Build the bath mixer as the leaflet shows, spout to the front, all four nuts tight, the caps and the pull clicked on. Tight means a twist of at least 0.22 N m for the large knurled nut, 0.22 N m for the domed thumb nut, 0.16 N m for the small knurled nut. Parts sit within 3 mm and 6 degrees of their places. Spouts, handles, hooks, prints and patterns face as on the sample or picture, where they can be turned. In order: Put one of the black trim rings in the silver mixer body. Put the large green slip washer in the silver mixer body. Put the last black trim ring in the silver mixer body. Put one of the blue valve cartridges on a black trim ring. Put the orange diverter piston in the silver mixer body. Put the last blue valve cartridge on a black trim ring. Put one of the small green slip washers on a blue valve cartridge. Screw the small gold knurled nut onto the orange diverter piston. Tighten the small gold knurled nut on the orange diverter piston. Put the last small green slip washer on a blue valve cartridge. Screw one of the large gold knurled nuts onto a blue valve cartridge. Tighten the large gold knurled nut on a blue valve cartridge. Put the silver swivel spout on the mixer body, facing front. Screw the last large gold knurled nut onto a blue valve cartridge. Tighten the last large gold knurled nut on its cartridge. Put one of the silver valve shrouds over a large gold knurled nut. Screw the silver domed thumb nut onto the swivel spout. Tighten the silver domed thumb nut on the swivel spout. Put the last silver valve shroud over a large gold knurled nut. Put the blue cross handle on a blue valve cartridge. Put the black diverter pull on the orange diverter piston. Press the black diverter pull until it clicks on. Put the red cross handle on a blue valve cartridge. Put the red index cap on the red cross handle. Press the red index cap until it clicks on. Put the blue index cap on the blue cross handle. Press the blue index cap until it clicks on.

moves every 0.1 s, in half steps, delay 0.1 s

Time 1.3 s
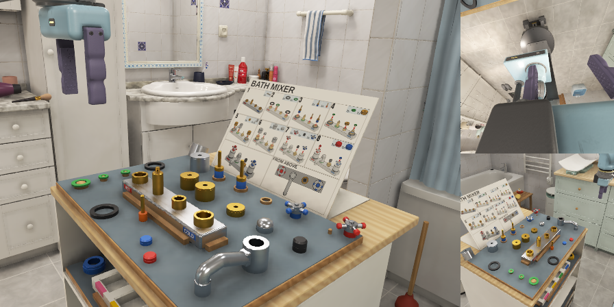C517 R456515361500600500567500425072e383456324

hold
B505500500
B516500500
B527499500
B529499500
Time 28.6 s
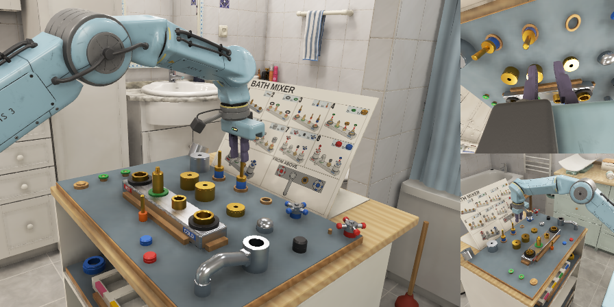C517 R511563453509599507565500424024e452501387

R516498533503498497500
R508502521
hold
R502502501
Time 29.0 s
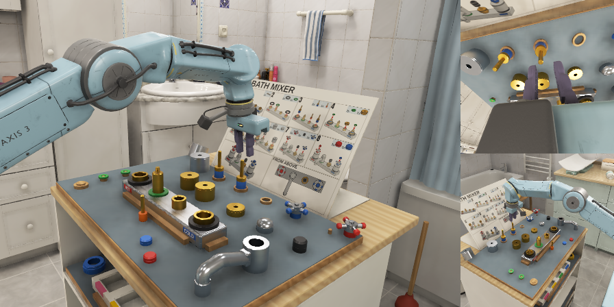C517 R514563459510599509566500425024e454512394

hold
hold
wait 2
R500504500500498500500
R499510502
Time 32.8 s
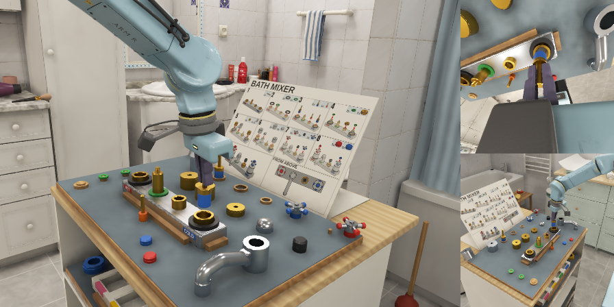C517 R495560402512599507553500415007e433469354

hold
hold
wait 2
R500504500
R500508500
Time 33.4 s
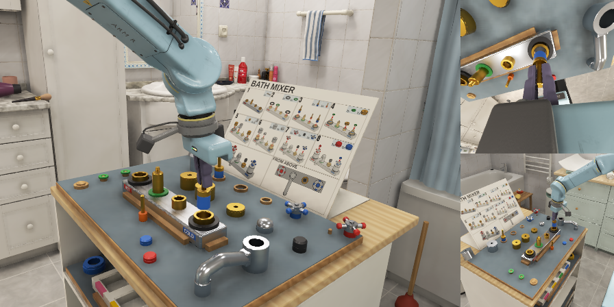C517 R495560401512599507553500415007e433469354

R500514500
R500520500
R500524500
R500524500
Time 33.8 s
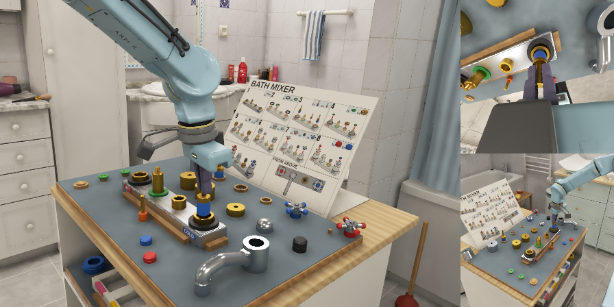C517 R495564401512599507553500415007e434469354

R500524500
R500530500
R500530500501500502500
R500526500
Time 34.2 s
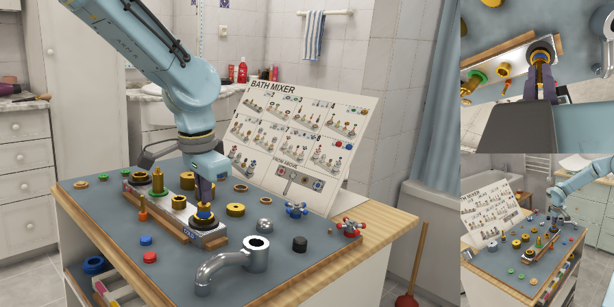C517 R495568401512599507553500415007e436470355

R500520500
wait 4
R500514500
R500508500
R500504500
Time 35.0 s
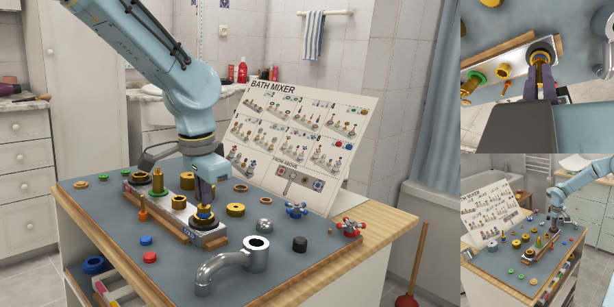C517 R495568401512599508553500415007e436471356

R500500500500500500511
R500500500500502500500
hold
hold
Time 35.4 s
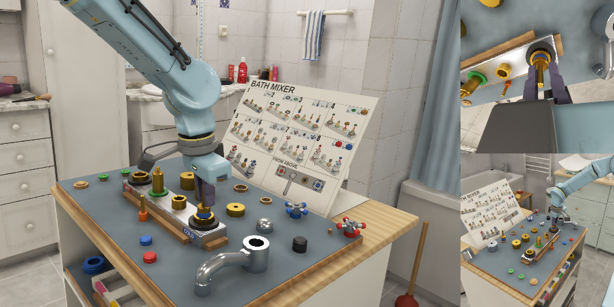C517 R495568401512599507553500415019e436471356

hold
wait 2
R500488500
R499474502
R499456502
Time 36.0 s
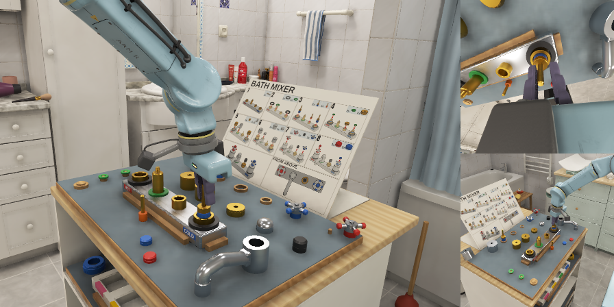C517 R495566402512599507552500415019e436471355

R497450503
R485456506499496502500
R467474514497490505505
R443494525495482506500
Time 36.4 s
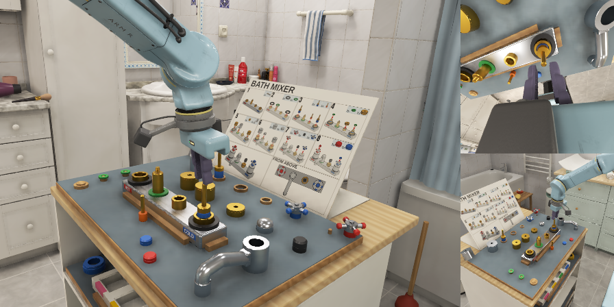C517 R492557403511599507554500416019e432468354

R424510531494476508500
R417522535494474508500
R418528533494474508500
R426530530493476506500
